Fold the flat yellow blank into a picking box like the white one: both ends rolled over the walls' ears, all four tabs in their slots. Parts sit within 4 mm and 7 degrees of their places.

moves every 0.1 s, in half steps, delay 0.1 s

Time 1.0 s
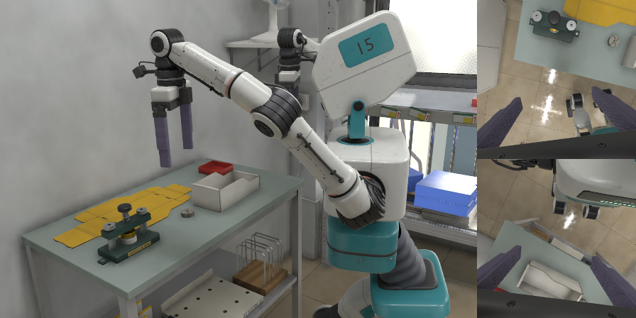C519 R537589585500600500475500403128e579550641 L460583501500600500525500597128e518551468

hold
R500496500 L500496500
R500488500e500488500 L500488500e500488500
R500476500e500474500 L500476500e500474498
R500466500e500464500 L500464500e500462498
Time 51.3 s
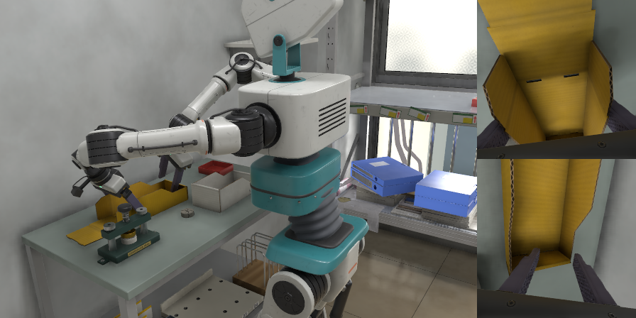C519 R431642605471587541438451561062e500547621 L409652570533586539423500564115e423571482

R508518519504512498500 L486510485
R508530519e494526505 L486508485
R510540517e496540515 L486506485
R512542515e495538509
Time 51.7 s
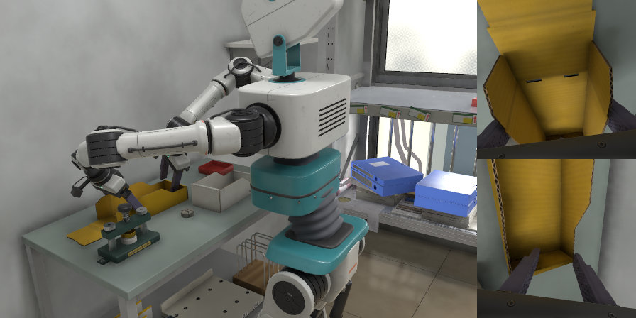C519 R431645606473587542444451566062e499550621 L408652570533586540423500564115e423571482

R513542511 L486504485
R513544511 L486504487
R511538509 L487506489
R507522507 L491506493
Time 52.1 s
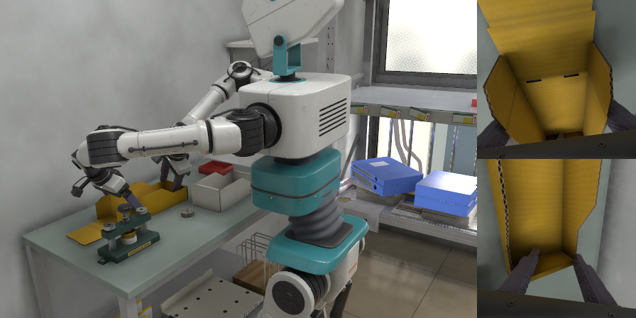C519 R431646606471584546445446564063e498554620 L409652569533586540423500564115e423571482

R501502506 L493504495
R496488502 L496504498
R494478501 L496504500
R496482498 L498504500
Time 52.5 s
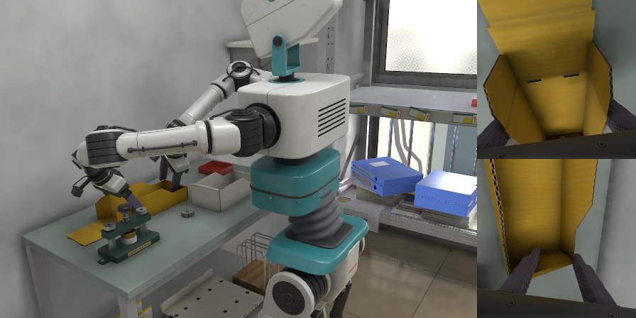C519 R430644606474586545444449565062e498553620 L409652569532586539423500564115e423571482

hold
hold
hold
hold
R502480496490496497540
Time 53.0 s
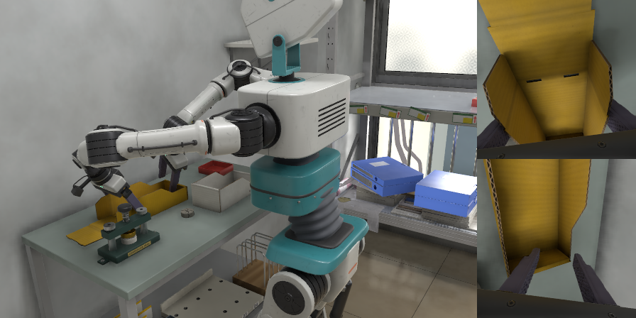C519 R430643606475586544443450565062e498552620 L408652569532586539423500564115e423570482

R503460492481494494540
R503458492473492493540
R505470489469490495540
R505486491470488499540
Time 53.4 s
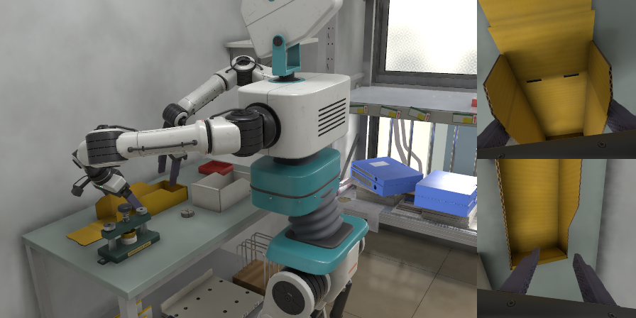C519 R431636604476592532439461569070e502549627 L408652569532586539423500564115e423570482

R505502493468488502537
R505510493468488504500
R505512493468488504500
R505510491468488504500
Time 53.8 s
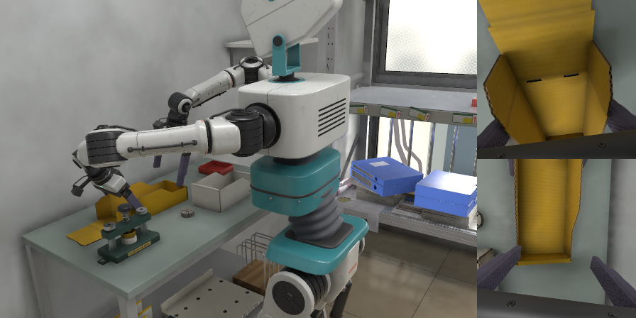C519 R432635602474596506433477570128e509552640 L408652570532586539423500564115e423570482

R505510491468488504500
R505510493468488504500
R504510496468490504500
R504508496474492503500
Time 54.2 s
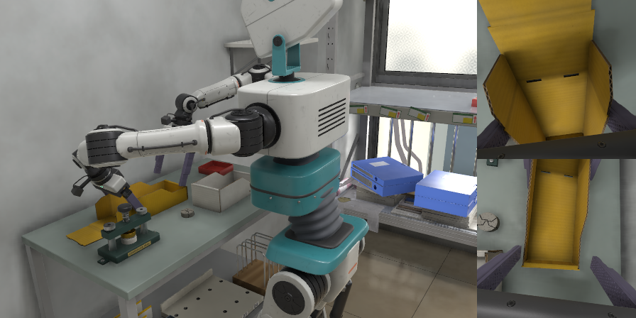C519 R433637601471594480426492567128e517560650 L408652569532587539423500564115e423570482

R501508494480492504500
R495520491488496503500 L500504500500500500500
R490536487494500503500
R486544481496500502500
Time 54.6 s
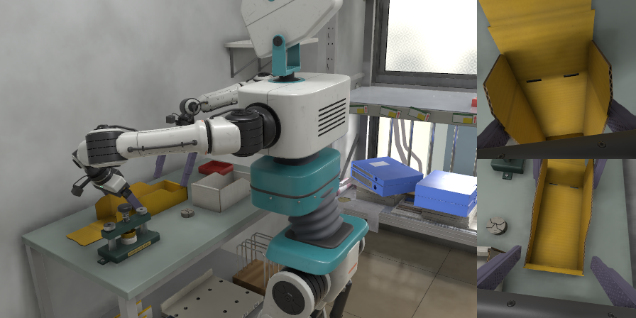C519 R433639599470589465423500564128e521568654 L408652569532587539423500564115e423570482

R486548483496500502500
R486544485496500502500
R488534487498500502500
R493520493
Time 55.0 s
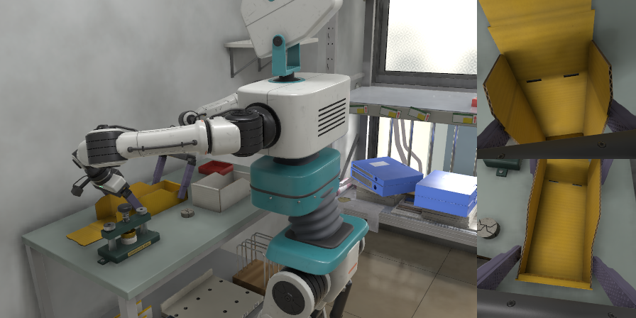C519 R430649596469587462423501564128e518575652 L408652569532587539423500564115e423570482

L500504502
hold
hold
R500502502500500500482 L500502500500500500513
L498502498
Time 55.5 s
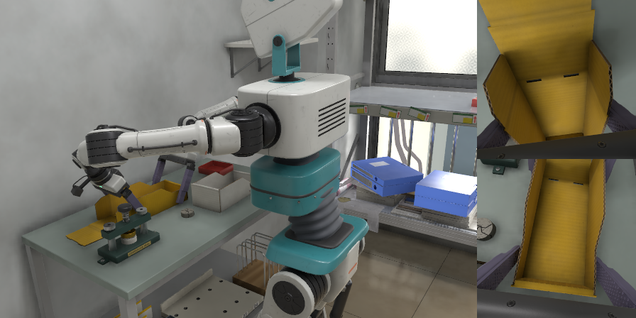C519 R429652595468587462423500564128e518577651 L408652569532587539423500564115e423570482

R500504500
L498500496
R498506500 L496498496
L492498497
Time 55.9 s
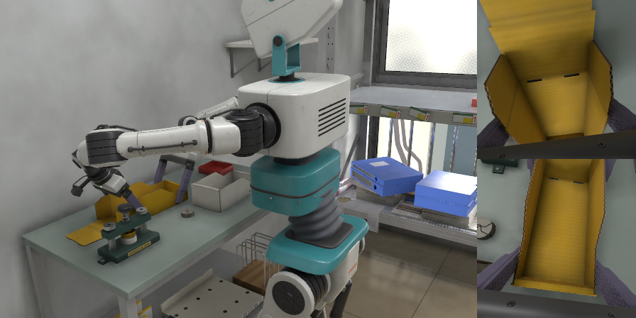C519 R430652595468587462423500564115e518577651 L408652569532587538423500564127e423570482

R500508500 L486492487493500507500
L475488471485500512500
L460490452482500516500
L449496439478500517500e503468494
